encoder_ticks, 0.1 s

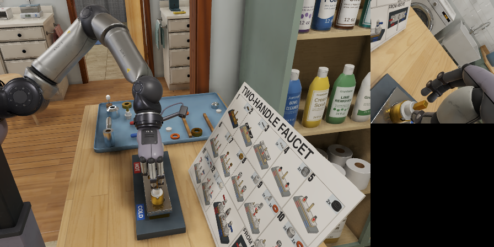R joints 155 44 -129 109 16 -30 51, -235 -480 995, -10 4 -99, -99 9 11, 22, tips 14 20 104, 21 54 106, 6 55 106, -8 36 47. Torso joints 720. Base. Camera -753 -448 1438, 85 -16 -50, -19 -98 -1
3817,2547,575,3288,2225,1705,2627,22,14,20,104,21,54,106,6,55,106,-8,36,47,720,0,0,2048

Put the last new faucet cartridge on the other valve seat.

3740,2451,586,3301,2209,1589,2624,33,13,16,104,20,63,106,6,62,106,-8,34,54,720,0,0,2048
